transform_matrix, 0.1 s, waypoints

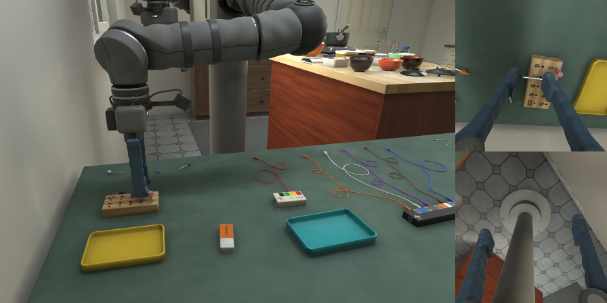R 290 178 211, 0 0 -100, 78 -62 0, 124. L 432 577 41, 1 4 -100, 21 98 4, 35. Camera 486 1138 336, -36 -85 -39, -92 39 1
right matrix: 0.624 0.781 0.000 0.290 0.781 -0.624 0.001 0.178 0.001 -0.001 -1.000 0.211; gripper: 0.124
left matrix: -0.977 0.212 0.007 0.432 0.212 0.977 0.040 0.577 0.001 0.040 -0.999 0.041; gripper: 0.035

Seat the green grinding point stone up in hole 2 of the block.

left matrix: -0.977 0.214 0.010 0.432 0.214 0.976 0.039 0.577 -0.001 0.040 -0.999 0.036; gripper: 0.034
